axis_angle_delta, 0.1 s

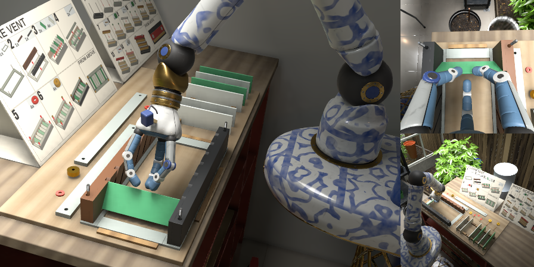R 428 290 85, -1 57 -82, 86 -42 -30, 23, tips 0 -19 147, 17 10 147, -17 9 147. Camera 147 1092 707, 19 -84 -51, -96 -28 9

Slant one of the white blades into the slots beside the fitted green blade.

position: 0.0 -2.7 2.2; rotation: -0.99 0.16 0.00 1.5; gripper: 2.3; index: 0.0 0.0 0.0; middle: 0.0 0.0 0.0
